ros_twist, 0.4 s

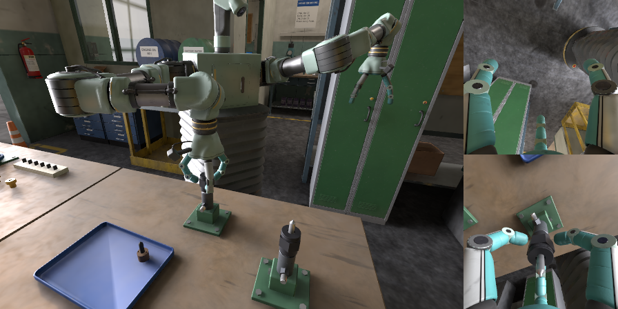R 421 -243 126, 0 0 -100, -97 24 0, 46, tips 0 -31 132, 27 15 132, -27 15 132. L 374 452 289, 0 0 -100, 0 -100 0, 142, tips 0 82 147, 71 -41 147, -71 -41 147. Base. Camera 893 -427 450, -79 44 -43, 48 88 1

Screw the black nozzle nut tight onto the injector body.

right_twist: {linear: {x: 0.000, y: 0.001, z: -0.001}, angular: {x: 0.00, y: 0.00, z: 2.19}}
right_gripper: {position: 0.046}
right_thumb: {thumb_x: 0.000, thumb_y: 0.000, thumb_z: 0.000}
right_index: {index_x: 0.000, index_y: 0.000, index_z: 0.000}
right_middle: {middle_x: 0.000, middle_y: 0.000, middle_z: 0.000}
left_twist: {linear: {x: 0.000, y: 0.000, z: 0.000}, angular: {x: 0.00, y: 0.00, z: 0.00}}
left_gripper: {position: 0.142}
left_thumb: {thumb_x: 0.000, thumb_y: 0.000, thumb_z: 0.000}
left_index: {index_x: 0.000, index_y: 0.000, index_z: 0.000}
left_middle: {middle_x: 0.000, middle_y: 0.000, middle_z: 0.000}
cmd_vel: {linear: {x: 0.000, y: 0.000}, angular: {z: 0.000}}
